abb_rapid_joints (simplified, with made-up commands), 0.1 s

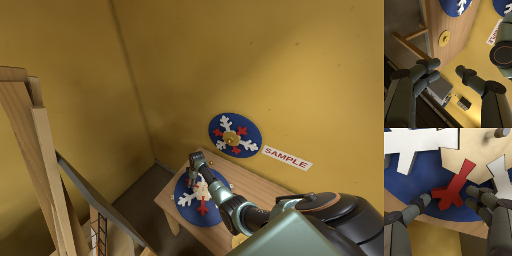R joints 19 2 66 8 -82 -151, 530 -226 884, 6 12 -99, -86 51 1, 58, tips 0 -38 146, 12 38 146, -12 37 146. L joints -49 -1 141 -123 94 -69, 156 36 1089, -4 -85 -53, 34 -51 79, 25, tips 0 21 145, 12 -20 147, -12 -20 147. Torso joints 917. Base. Head -26 39. Camera 130 -38 1690, 70 -34 -63, -44 -90 0
T_ROB_R: MoveAbsJ [19.1,1.8,66.1,8.4,-82.0,-150.6], v10, fine, tool0;
T_ROB_R: g_MoveTo 57.9;
T_ROB_R: Set_thumb [0.0,-37.7,145.6];
T_ROB_R: Set_index [11.5,37.6,146.0];
T_ROB_R: Set_middle [-11.5,37.1,146.4];
T_ROB_L: MoveAbsJ [-48.9,-1.5,140.5,-122.7,94.3,-69.3], v10, fine, tool0;
T_ROB_L: g_MoveTo 24.6;
T_ROB_L: Set_thumb [0.0,21.3,145.4];
T_ROB_L: Set_index [11.5,-20.4,146.8];
T_ROB_L: Set_middle [-11.5,-20.4,146.8];
Set_torso [917.4];
Set_base [0.0,0.0,0.0];
Set_head [-25.8,39.0];

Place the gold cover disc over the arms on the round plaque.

T_ROB_R: MoveAbsJ [13.0,3.0,79.3,9.7,-89.2,-150.6], v600, fine, tool0;
T_ROB_R: g_MoveTo 52.6;
T_ROB_R: Set_thumb [0.0,-36.7,145.6];
T_ROB_R: Set_index [11.5,36.6,147.0];
T_ROB_R: Set_middle [-11.5,36.1,146.4];
T_ROB_L: MoveAbsJ [-49.1,-1.5,140.6,-122.7,94.2,-69.5], v10, fine, tool0;
T_ROB_L: g_MoveTo 25.0;
T_ROB_L: Set_thumb [0.0,21.2,145.7];
T_ROB_L: Set_index [11.5,-20.8,146.9];
T_ROB_L: Set_middle [-11.5,-20.8,146.9];
Set_head [-25.6,39.0];
